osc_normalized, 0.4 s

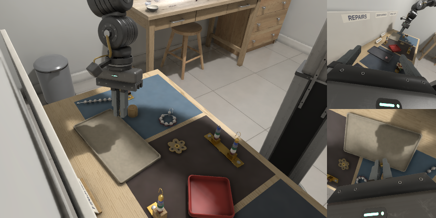R 514 -403 59, 24 19 -95, 35 -93 -9, 9. L 605 259 214, 24 -94 -24, -97 -23 -7, 110. Base. Camera 842 -10 507, -61 -46 -65, -63 77 4

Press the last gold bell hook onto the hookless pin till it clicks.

[-0.082, 0.149, 0.087, 0.023, 0.176, -0.403, 1.00, 0.000, 0.000, 0.000, 0.000, 0.000, 0.000, -1.00, 0.000, 0.000, 0.000]
